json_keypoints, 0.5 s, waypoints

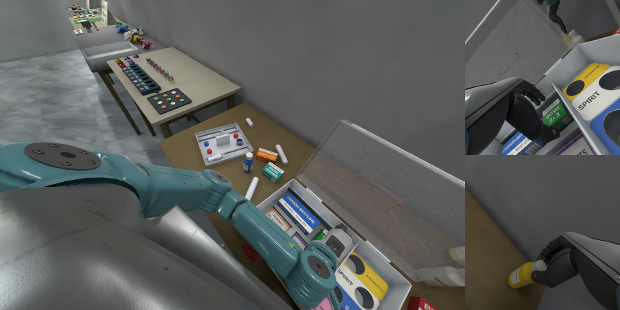R 613 -462 139, 1 0 -100, 100 -7 1, 21, tips 15 30 124, 21 66 125, 4 66 126. L 380 -121 70, 33 -8 -94, -90 27 -33, 61, tips 15 -8 124, 21 -85 125, 4 -85 125. Base. Camera 131 47 593, 50 39 -77, 62 -79 0
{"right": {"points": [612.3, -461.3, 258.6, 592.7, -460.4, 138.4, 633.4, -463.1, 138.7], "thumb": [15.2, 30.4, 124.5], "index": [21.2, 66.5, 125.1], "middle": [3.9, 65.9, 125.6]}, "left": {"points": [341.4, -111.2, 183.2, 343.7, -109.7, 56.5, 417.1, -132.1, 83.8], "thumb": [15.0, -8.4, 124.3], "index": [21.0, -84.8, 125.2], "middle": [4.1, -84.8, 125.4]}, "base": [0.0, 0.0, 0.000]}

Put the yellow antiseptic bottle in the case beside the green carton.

{"right": {"points": [551.4, -460.6, 314.5, 539.4, -460.2, 194.4, 564.4, -461.9, 194.5], "thumb": [16.2, 41.4, 121.4], "index": [21.2, 61.0, 123.6], "middle": [3.9, 60.9, 123.6]}, "left": {"points": [364.6, -31.7, 236.8, 362.5, -29.4, 110.0, 438.8, -46.9, 135.1], "thumb": [15.1, -8.2, 124.3], "index": [21.0, -84.9, 125.2], "middle": [4.2, -85.1, 125.5]}, "base": [0.1, 0.0, 0.000]}
